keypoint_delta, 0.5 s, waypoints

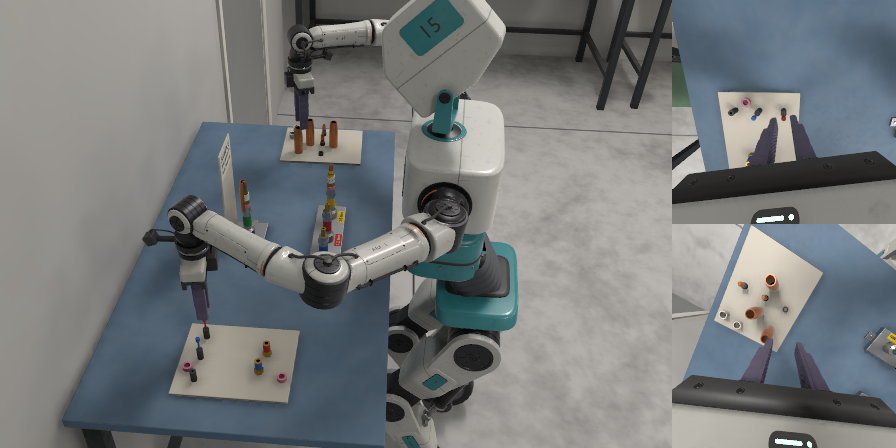R -91 1028 1790, 0 100 -1, 29 -1 -96, 41. L -277 1070 1050, 0 100 0, -8 0 100, 24. Base. Camera 2008, 1 62 78, 100 -1 0

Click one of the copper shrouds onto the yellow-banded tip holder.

R488516536480499493517500511 L500500500 B500500500
